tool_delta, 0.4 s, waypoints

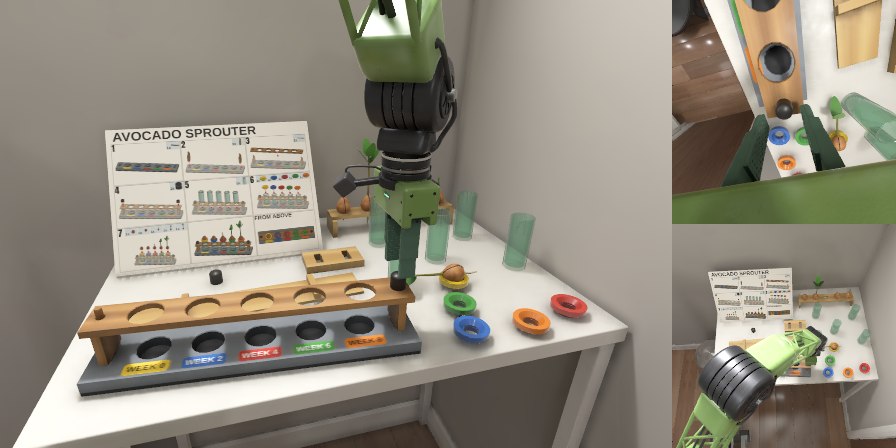R 90 285 495, 0 100 0, -25 0 97, 42. Base. Camera 402, 0 40 92, 100 1 0

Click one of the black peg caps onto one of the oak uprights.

R500500524500500500500 B500500500
